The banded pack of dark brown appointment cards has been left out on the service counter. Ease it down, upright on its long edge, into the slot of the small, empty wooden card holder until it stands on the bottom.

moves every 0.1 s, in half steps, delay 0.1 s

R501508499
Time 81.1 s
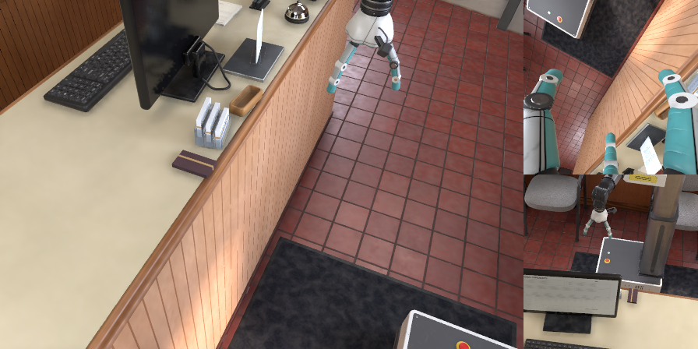C547 R557636447500600500407500538142t500418647i571541647m429541647e577575432

R487508496504510499500t500504500i497498500m503498500
R466506491511524497500t500507500i494497500m506497500
R438506485520542495500t500510500i492495500m508495500
R414502480530558494500t500510500i491495500m509495500
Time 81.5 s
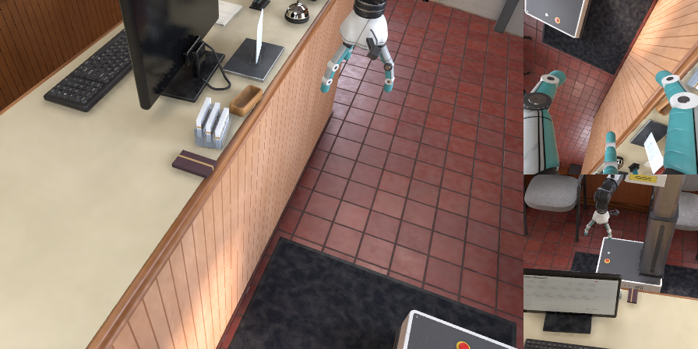C547 R550636446503600507415499552133t500425647i565537647m435537647e570575428

R400496477537570495500t500503501i495497501m505497501
R397492474541572499500t500513503i481489503m519489503
R400486474542572506500t500497499i500500499m500500499
R404482476544570511500t500499498i501501498m499501498
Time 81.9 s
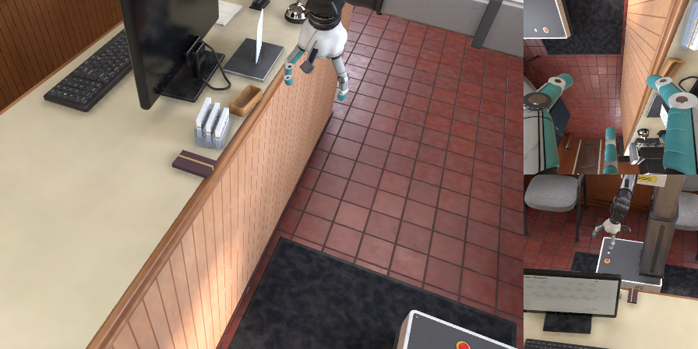C547 R530632441513594530449480584107t500435649i552530649m448530649e545575413

R407476476546568514500t500498498
R406472474546566516500t500510501i487493500m513493500
R409468471549564522500t500502500i501500500m499500500
R410464470552560525500
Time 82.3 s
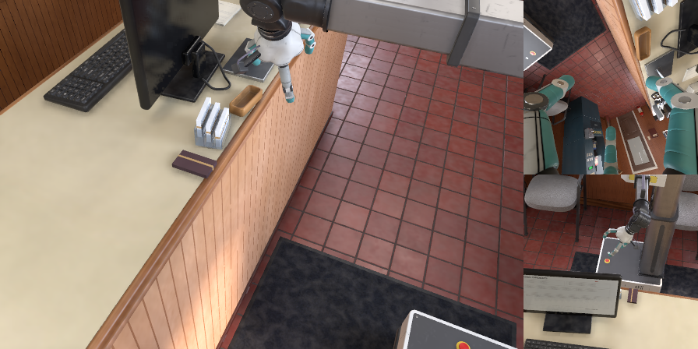C547 R510625437522583552495448585104t500437648i550529647m450529647e522575398

R421464470548552526500
R451478481531532518500
hold
hold
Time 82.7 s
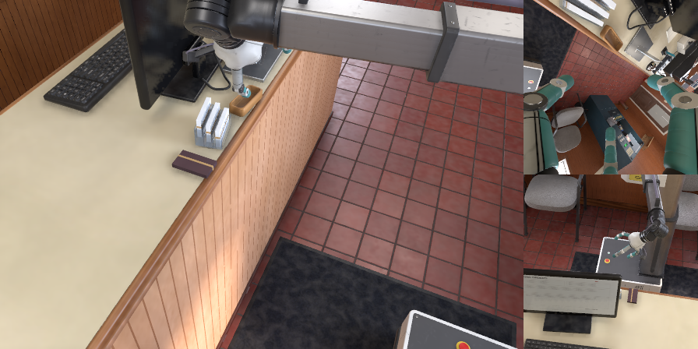C547 R499619433526573563522432570117t500433647i558533647m442533647e508575389

hold
hold
hold
hold
